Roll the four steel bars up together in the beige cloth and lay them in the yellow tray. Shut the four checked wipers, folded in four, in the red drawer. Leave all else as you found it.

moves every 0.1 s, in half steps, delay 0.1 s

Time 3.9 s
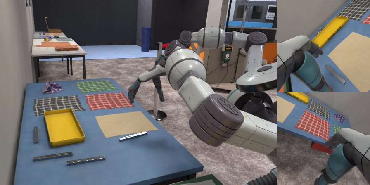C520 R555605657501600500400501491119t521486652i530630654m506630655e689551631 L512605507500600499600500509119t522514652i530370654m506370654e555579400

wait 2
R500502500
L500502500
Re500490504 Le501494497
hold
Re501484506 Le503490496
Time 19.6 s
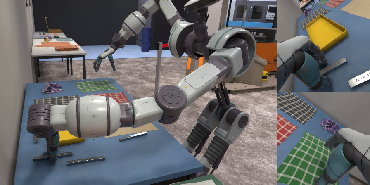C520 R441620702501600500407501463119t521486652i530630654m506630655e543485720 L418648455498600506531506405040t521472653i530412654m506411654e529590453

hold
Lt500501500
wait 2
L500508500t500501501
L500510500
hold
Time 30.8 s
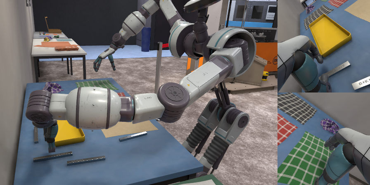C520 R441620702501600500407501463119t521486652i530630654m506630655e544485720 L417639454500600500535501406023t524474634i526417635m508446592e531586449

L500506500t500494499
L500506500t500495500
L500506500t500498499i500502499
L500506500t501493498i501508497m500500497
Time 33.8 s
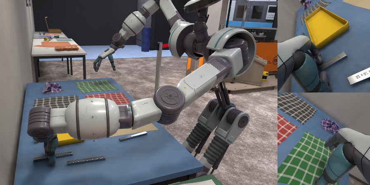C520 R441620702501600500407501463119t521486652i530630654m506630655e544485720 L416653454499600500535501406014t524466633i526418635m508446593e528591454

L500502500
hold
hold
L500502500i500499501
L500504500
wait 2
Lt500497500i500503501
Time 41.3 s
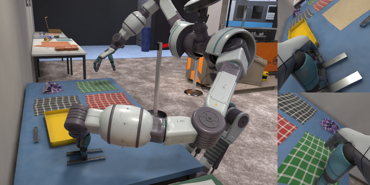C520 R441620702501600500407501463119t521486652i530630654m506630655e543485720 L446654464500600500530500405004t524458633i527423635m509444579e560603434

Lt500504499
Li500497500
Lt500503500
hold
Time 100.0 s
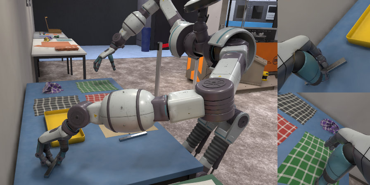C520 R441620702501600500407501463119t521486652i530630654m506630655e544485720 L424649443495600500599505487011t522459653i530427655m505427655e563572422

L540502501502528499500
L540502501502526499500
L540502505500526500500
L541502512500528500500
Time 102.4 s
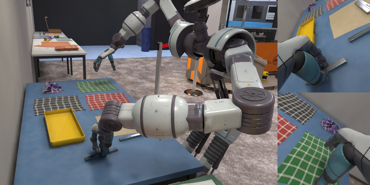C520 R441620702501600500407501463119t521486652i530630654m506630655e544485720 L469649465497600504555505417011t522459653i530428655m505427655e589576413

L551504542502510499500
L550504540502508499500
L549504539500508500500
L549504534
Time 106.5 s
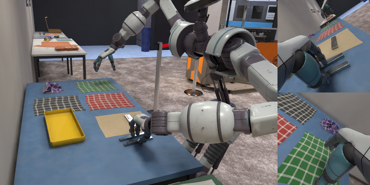C520 R441620702501600500407501463119t521486652i530630654m506630655e543485720 L504647491481592533547538420027t521466653i530419655m505418655e622575410

L493502512e487502500
L493502514
L492502515
L492502515
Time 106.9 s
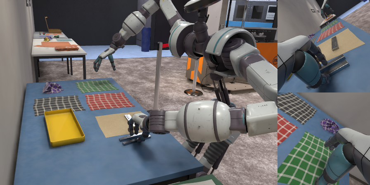C520 R441620702501600500407501463119t521486652i530630654m506630655e544485720 L502647494481592533547538420027t521466653i530419655m505418655e620575410

L491502513
L493502514
L493502514
hold
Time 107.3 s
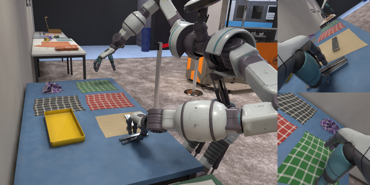C520 R441620702501600500407501463119t521486652i530630654m506630655e543485720 L501647497481592533547538420027t521466653i530419655m505418655e617576410

hold
hold
L498494501491500495500
L496486502482498491500
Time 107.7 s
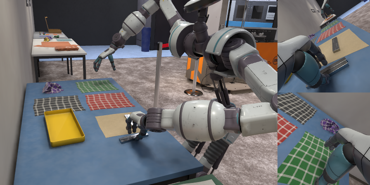C520 R441620702501600500407501463119t521486652i530630654m506630655e543485720 L501647497482593531547536419027t521466653i530419655m505418655e616575410

L492482502479498488500
L494482501476498487500t500499500
L494482501475498485500
L493482499476498487500
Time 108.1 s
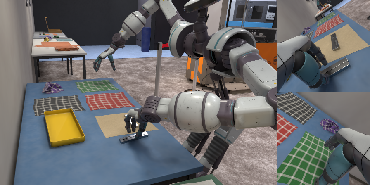C520 R441620702501600500407501463119t521486652i530630654m506630655e543485720 L500643497490598517551520416027t521466653i530419655m505418655e609571409

L495482498478498486500e456478501
L496482500479498488500
L496488500485498492500
hold
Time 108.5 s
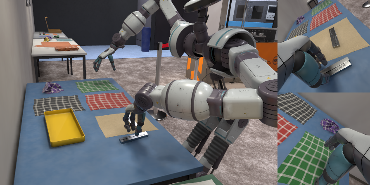C520 R441620702501600500407501463119t521486652i530630654m506630655e544485720 L499640496499600501553501415026t521465653i530419655m505418655e602567409

hold
hold
hold
hold
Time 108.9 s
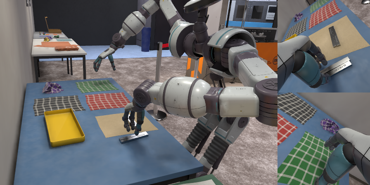C520 R441620702501600500407501463119t521486652i530630654m506630655e544485720 L499640496500600500553500415026t521465653i530419655m505418655e601567409

Lt500505501i499493501m501505497
Lt500520503i497477503m501519482
Lt500536501i494462500m502528459
Lt501538498i494463497m502521452
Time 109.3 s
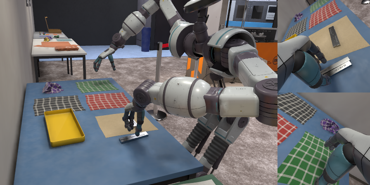C520 R441620702501600500407501463119t521486652i530630654m506630655e544485720 L499640496500600500553500415047t521484656i527395658m507439634e601567409

Lt501529496i495475495m502508463
Li497489497
Lm500500494
Lm500499495
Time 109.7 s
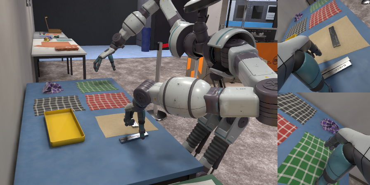C520 R441620702501600500407501463119t521486652i530630654m506630655e544485720 L499640496500600500553500415084t522513652i522371653m508447597e601567409

Lt500495501i500502500
L501502502t500491501i500505501m500499497
Lt499489501i499508502
Lt499489500i499509501
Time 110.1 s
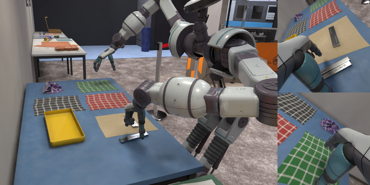C520 R441620702501600500407501463119t521486652i530630654m506630655e544485720 L499640496500600500553500415073t522505653i522376654m508446593e601567409

Lt500489500i500511501
Lt500489500i500510500
Lt500490499i500510500
Lt501490494i500510498
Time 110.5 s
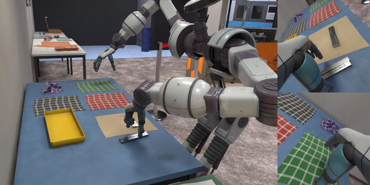C520 R441620702501600500407501463119t521486652i530630654m506630655e544485720 L499640496500600500553500415050t521489653i521391655m508446593e601567409

Lt502489486i501511492
Lt502490483i501510487
Lt501495490i502509484
Lt501496493i501503492
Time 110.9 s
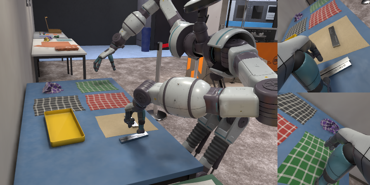C520 R441620702501600500407501463119t521486652i530630654m506630655e544485720 L499640496500600500553500415031t524478637i524406639m508446593e601567409

Li501503494
Lt500496497i500501501
Lt500501499i501501498
Lt499502502i500500499
Lt500500502i500503498m500500498
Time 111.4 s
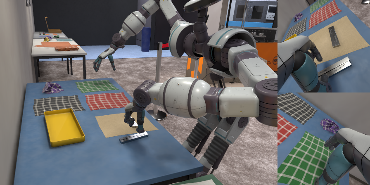C520 R441620702501600500407501463119t521486652i530630654m506630655e544485720 L499640496500600500553500415028t524475633i524408637m508446593e601567409

Lt500501500i500499500m501500500
Lt500498499i500501500m500500499
Lt500496499i500503500m500500497
L498502501t500500499i500500499m500500501
L499502503t500501500m500500501
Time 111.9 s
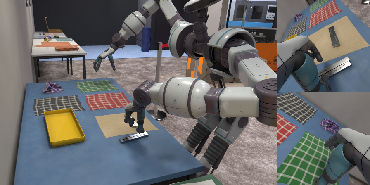C520 R441620702501600500407501463119t521486652i530630654m506630655e544485720 L499640496500600500553500415025t524474634i525410636m509446590e601567409

Lt500502499m500500502
L501502502m500500501
hold
L501502502
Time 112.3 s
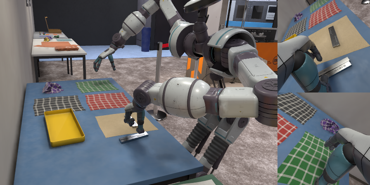C520 R441620702501600500407501463119t521486652i530630654m506630655e544485720 L499641497500600500553500415028t524475633i524408635m509446593e601567409

hold
L499502503
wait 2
L500502500
L501502502
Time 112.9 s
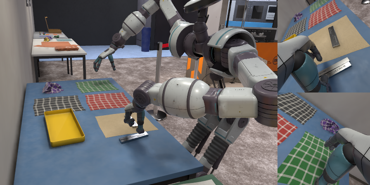C520 R441620702501600500407501463119t521486652i530630654m506630655e544485720 L499641497500600500553500415028t524475633i524408635m509446593e601568409

L499502503
L499502503
hold
L501502502
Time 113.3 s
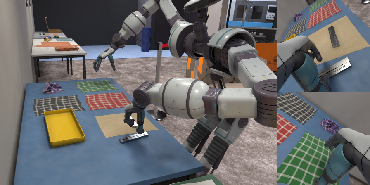C520 R441620702501600500407501463119t521486652i530630654m506630655e544485720 L499641497500600500553500415028t524475633i524408635m509446593e600568410

hold
L501504502
L500504500
L500506500
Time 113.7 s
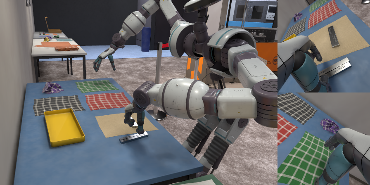C520 R441620702501600500407501463119t521486652i530630654m506630655e544485720 L499642498500600500553500415028t524475633i524408635m509446593e600568410

L498508501
L500510500
L500510500
L500508500
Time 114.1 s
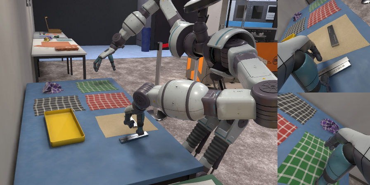C520 R441620702501600500407501463119t521486652i530630654m506630655e544485720 L499644498500600500553500415028t524475633i524408635m509446593e600569410

L500508500
L500508500
L500510500
L500508500
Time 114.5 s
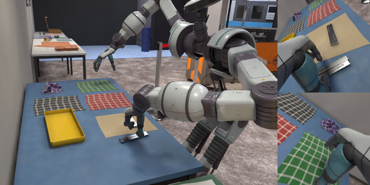C520 R441620702501600500407501463119t521486652i530630654m506630655e544485720 L499646498500600500553500415028t524475633i524408635m509446593e600570410

L500508500
L500508500
L500508500
hold
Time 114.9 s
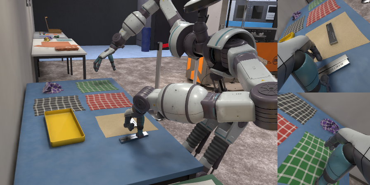C520 R441620702501600500407501463119t521486652i530630654m506630655e544485720 L499648498500600500553500415028t524475633i524408635m509446593e600571410

L500502500
hold
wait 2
L500510500
L500518500
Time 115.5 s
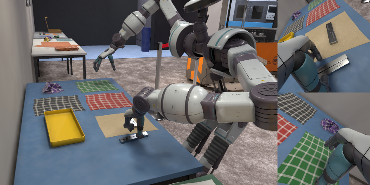C520 R441620702501600500407501463119t521486652i530630654m506630655e544485720 L499648498500600500553500415028t524475633i524408635m509446593e599571410

L500520500
L500518500
L500514500
L500512500e498500501
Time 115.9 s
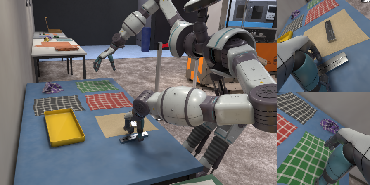C520 R441620702501600500407501463119t521486652i530630654m506630655e544485720 L499652498501600500553500415028t524475633i524408635m509446593e599573410

L500510500e497494499
L500510500e498500501
Le500504500
L499502498
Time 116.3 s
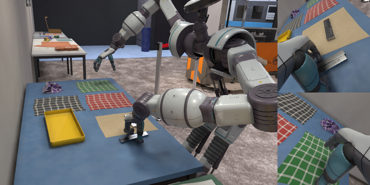C520 R441620702501600500407501463119t521486652i530630654m506630655e544485720 L499654498500600500553500415028t524475633i525408635m509446593e599573411

hold
hold
L500504500i500501501
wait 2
Li500500501
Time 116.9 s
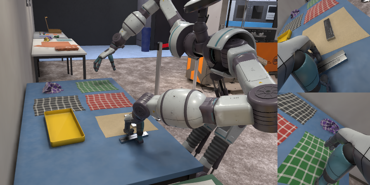C520 R441620702501600500407501463119t521486652i530630654m506630655e544485720 L499654498500600500553500415027t524475633i525409635m509446593e599573411

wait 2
Lt500497500i500503500
Lt500495500i500505500
hold
Lt500496500i500504500
Li500504500
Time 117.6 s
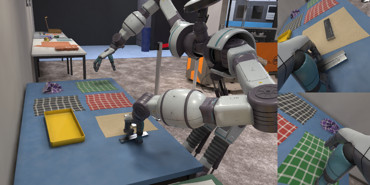C520 R441620702501600500407501463119t521486652i530630654m506630655e544485720 L499654498500600500553500415020t524471633i525413634m509446593e599573410

Lt500498500i500504501
Lt500498500i500499501
Lt500497500
Lt500497500
L500504500t500497500
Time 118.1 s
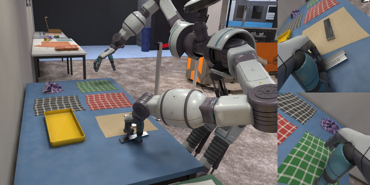C520 R441620702501600500407501463119t521486652i530630654m506630655e544485720 L499654498500600500553500415016t524467633i526415634m509446593e599573410

Lt500497500
Lt500501500i500501501
Lt501496498i501505499m500500498
Lt501490496i501511497m500501496
Lt501486495i502513495
Lm500500496
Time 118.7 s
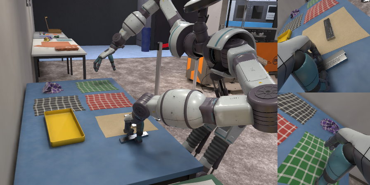C520 R441620702501600500407501463119t521486652i530630654m506630655e544485720 L499655498500600500553500415012t524465632i526417634m509447590e599573411

Lt501486495i502513496m500500496
Lm500500496
Li502513495m500500496
Lm500500496
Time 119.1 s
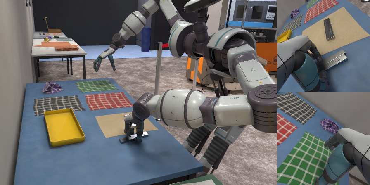C520 R441620702501600500407501463119t521486652i530630654m506630655e544485720 L499655498500600500553500415012t524464633i526417634m509447585e599573410

Lm500500496
Lm500500497
Lm500499497
hold
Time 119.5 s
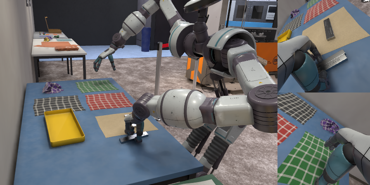C520 R441620702501600500407501463119t521486652i530630654m506630655e544485720 L499655498500600500553500415012t524464633i526417634m509446581e599573411

L500500500m500498499
Lm500499499
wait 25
L500492500
L500484500
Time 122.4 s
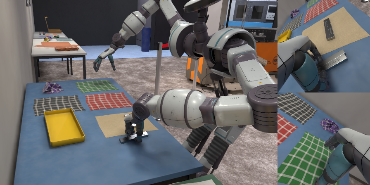C520 R441620702501600500407501463119t521486652i530630654m506630655e544485720 L499654498500600500553500415013t524464633i526417635m509445578e599573410

L500476500
L500474500
L500476500
L500478500
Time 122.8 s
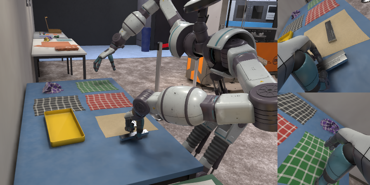C520 R441620702501600500407501463119t521486652i530630654m506630655e544485720 L499650498500600500553500415013t524464633i526417635m509445578e599571410

L500478500
L500478500
L500484500
hold
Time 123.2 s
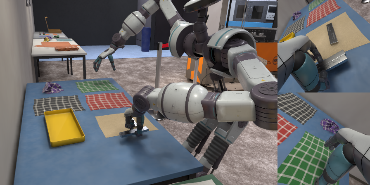C520 R441620702501600500407501463119t521486652i530630654m506630655e544485720 L499646497500600500553500415013t524464633i526417635m509445578e600570410

hold
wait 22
L501496502500498500500
L499496512500490500500
L499496521500482500500
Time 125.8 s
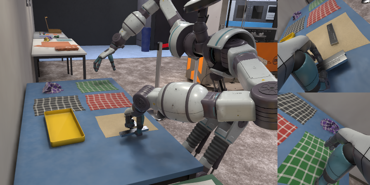C520 R441620702501600500407501463119t521486652i530630654m506630655e544485720 L499646498500600500555500416013t524464633i526417635m509445578e600570410

L499494525500478500500
L497494526501478502500
L497494526501478502500e490500502
L499494525500478500500e489498501
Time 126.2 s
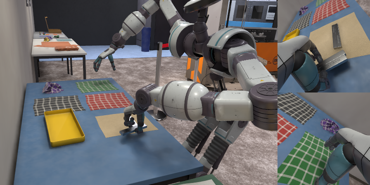C520 R441620702501600500407501463119t521486652i530630654m506630655e544485720 L498645504500600500569500427013t524464633i526417635m509445578e598571410

L496494524500478500500
L497494526501478502500
L497494526501478502500
L499494525501478502500
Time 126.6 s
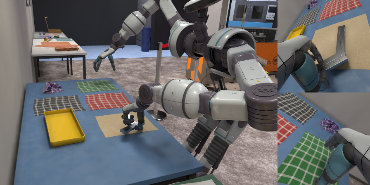C520 R441620702501600500407501463119t521486652i530630654m506630655e544485720 L497645508500600500579500438013t524464633i526417635m509445578e595573411

L498496523500478500500
L499496525500478500500
L499498525498478501500
L500498524498478501500
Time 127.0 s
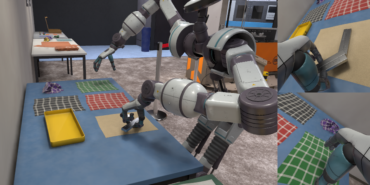C520 R441620702501600500407501463119t521486652i530630654m506630655e544485720 L496645514500600500588500453013t524464633i526417635m509445578e591577413

L501498526500478500500
L501498526501476502500
L499498527501478502500e469520515
L501498526500478500500
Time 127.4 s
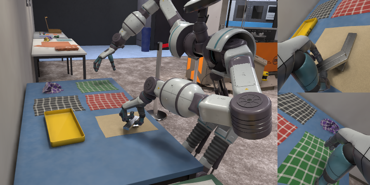C520 R441620702501600500407501463119t521486652i530630654m506630655e544485720 L496645519500600501595500469013t524464633i526417635m509445578e586583415

L499496527500478500500
L501498526500478500500
L501500526500478500500
L499500527498478501500
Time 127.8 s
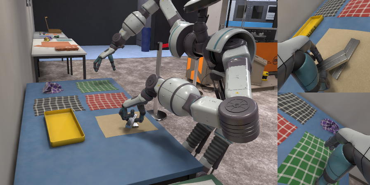C520 R441620702501600500407501463119t521486652i530630654m506630655e544485720 L496645524500600501599500485013t524464633i526417635m509445578e578588419

L499498525498478501500
L501498526500478500500e456522528
L501498526500478500500
L499498527499478498500
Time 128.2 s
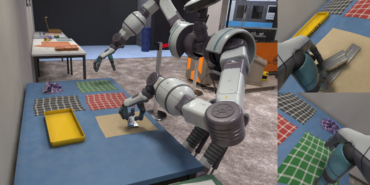C520 R441620702501600500407501463119t521486652i530630654m506630655e544485720 L496645531499600501600501504013t524464633i526417635m509445578e569594425

L499498527499478498500
L501500526498478501500
L501504526498478501500
L501506526499478498500
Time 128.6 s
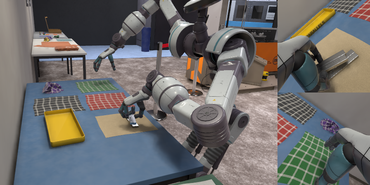C520 R441620702501600500407501463119t521486652i530630654m506630655e544485720 L496646535499600500598500519013t524464633i526417635m509445578e560601433

L501504526500478500500e459524539
L503506525500480500500
L502508519500488500500
L500510509499494498500
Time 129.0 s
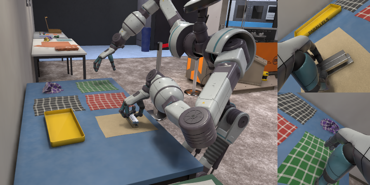C520 R441620702501600500407501463119t521486652i530630654m506630655e544485720 L496648541500600501594500534013t524464633i526417635m509445578e554606440

L499510503
L502510499
Lt502487494
L500500500
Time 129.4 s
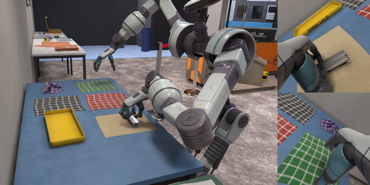C520 R441620702501600500407501463119t521486652i530630654m506630655e544485720 L496650541500600500594500535013t524464633i526417635m509445578e554608441

hold
Lt502487495
hold
hold
